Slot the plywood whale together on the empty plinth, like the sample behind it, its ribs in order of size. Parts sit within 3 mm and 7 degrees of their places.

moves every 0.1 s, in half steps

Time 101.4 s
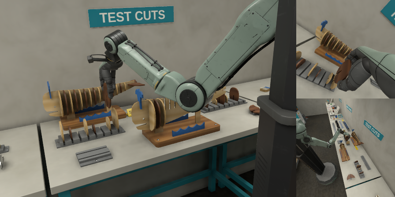C519 R455578521496600507465492593071t519512649i527612649m506591649r484597646e534565449

R586442506
R592450507
R597460507
R599468506
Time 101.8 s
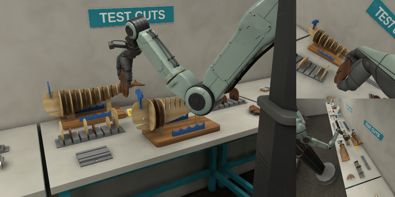C519 R476568522496600507465492593071t520512649i527612649m506591649r484597646e542569451

R601472502
R603476495
R603482489
R601490478
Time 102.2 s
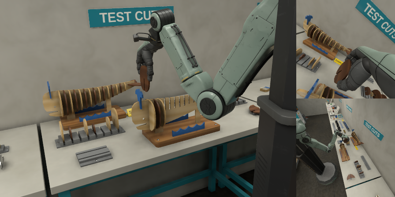C519 R498563520496600507465492593071t520512649i527612649m506591649r484597646e552574451

R594498466
R576506457497500497500
R555512457
R533514465
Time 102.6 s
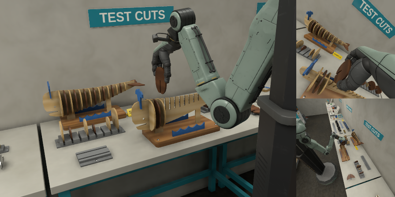C519 R513564511496600507465493593071t520512649i527612649m506591649r484597646e562579444

R518512477
R508508488
R504504492
hold
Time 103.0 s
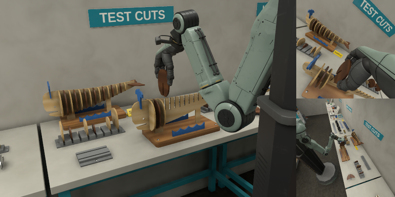C519 R515566508497600506465493593071t520512649i527612649m506591649r484597646e564581441

hold
hold
R502504496
R502506493499502498500
R500506494
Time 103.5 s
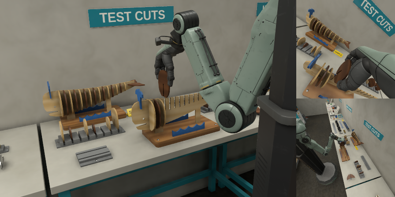C519 R515566507498600506466494594071t520512649i527612649m506591649r484597646e565581440

R499506498
R500514500
R500524500
R502542499
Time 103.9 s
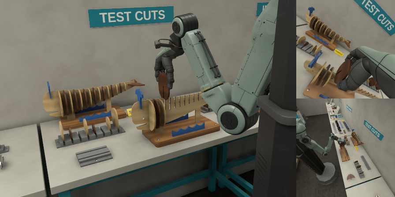C519 R515570507498600505466494594071t520512649i527612649m506591649r484597646e566582438

R502560499
R502558499
R500544500
R500532500
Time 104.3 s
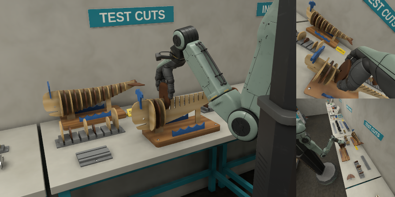C519 R515580507498600506466494594071t520512649i527612649m506591649r484597646e573584431

R500526500
R500518500
R500514500
R500510500
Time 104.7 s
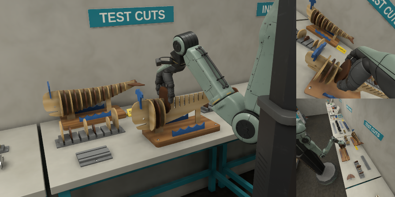C519 R515584507498600506466494594071t520512649i527612649m506591649r484597646e575585429

hold
hold
hold
R500536500
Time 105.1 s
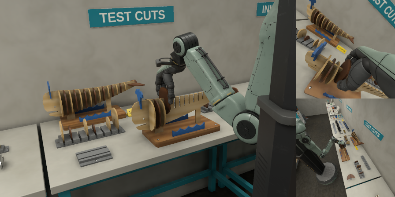C519 R515585507498600506466494594071t520512649i527612649m506591649r484597646e575585429

R500566500
R502562499
R502542499
R502526499
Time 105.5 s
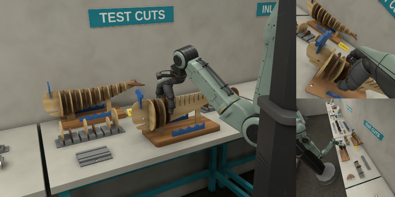C519 R515596507498600506466494594071t520512649i527612649m506591649r484597646e580586423

R500514500
R500508500
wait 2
R500506500t502513499i499488501
R500504500t501500500i500500501
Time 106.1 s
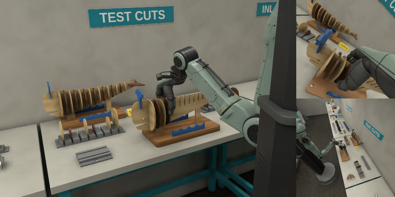C519 R515597507498600506466494594071t520512649i527613649m506591649r484597646e581586423

R500502500t500499500i500501500m500501500r500501500
R500500500
R500492500t500499500i500499500m500502500r500502500
R500480500t500499500i500501500m500502500r500502500
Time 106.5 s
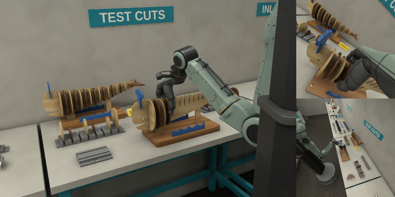C519 R515595507498600505466494594075t520510649i527615649m506593649r484598646e580586423

R497460500t500495500i500504500m500506500r500506500
R490444498t500491500i500507500m500512500r500512500
R473426496t500490500i500506501m500518501r500514500
R456418498t500490500i500506500m500518501r500513500
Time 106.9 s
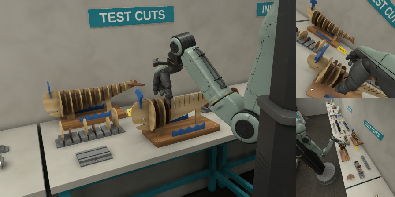C519 R511582506498600506466494594097t520500649i527623650m505609650r484612646e574585429

R439418496502500499500
R428428492500500497500i500501500
R419438490500498497500i500498501
R411448491
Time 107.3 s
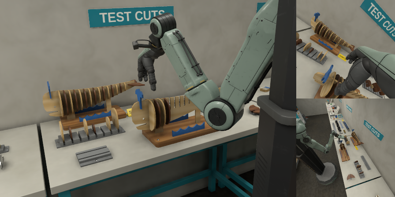C519 R494566505499600507465494594106t520495649i527624650m505617650r484617646e556578440

R405464499502500499500i500497501
R402484511503500497500i500499500
R408516525i500501499
R419542537502500499500
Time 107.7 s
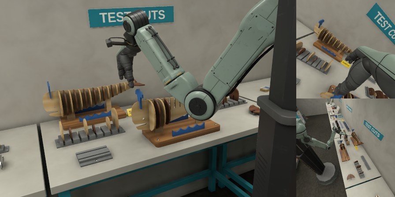C519 R474566508502600507465494594103t520495649i527618651m505617650r484617646e541571445

R434562545i500501499
R447574549503500500500i500503498
R457582552i500504498
R464584551
